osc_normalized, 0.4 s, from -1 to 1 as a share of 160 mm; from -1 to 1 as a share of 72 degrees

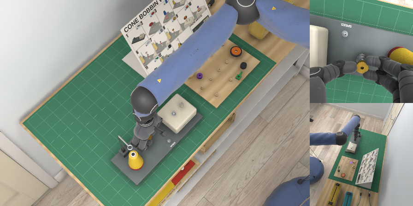R 866 23 913, 1 0 -100, 31 95 1, 12, tips 0 -20 159, 15 16 160, -15 14 159. Base. Camera 603 506 2366, 18 -39 -90, -95 -30 -6

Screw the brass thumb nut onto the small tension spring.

[-0.004, 0.007, -0.001, 0.007, 0.003, -0.585, 1.00, 0.000, 0.000, 0.000, 0.000, 0.000, 0.000, 0.000, 0.007, 0.006, 0.000, 0.000, 0.000]
